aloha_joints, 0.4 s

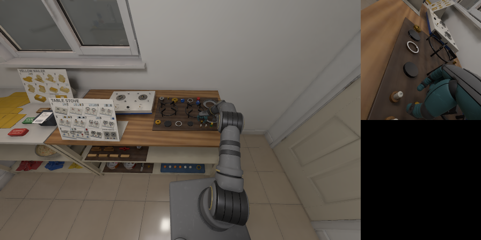R joints 16 63 -4 62 50 56 -104, 601 -70 54, 0 0 -100, 55 83 0, 18, tips 13 18 104, 13 61 105, 5 36 62. Torso joints 583. Base. Head -6 49. Camera 18 151 753, 66 -7 -75, -10 -100 0
[0.281, 1.099, -0.075, 1.088, 0.874, 0.969, -1.819, 0.22, 0.013, 0.018, 0.104, 0.013, 0.061, 0.105, 0.005, 0.036, 0.062, 0.583, 0.000, 0.000, 0.000, -0.099, 0.851]

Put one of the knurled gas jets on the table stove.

[0.292, 1.240, -0.083, 0.892, 0.858, 1.006, -1.778, 0.21, 0.012, 0.018, 0.105, 0.012, 0.060, 0.105, 0.005, 0.036, 0.062, 0.583, 0.000, 0.000, 0.000, -0.100, 0.850]
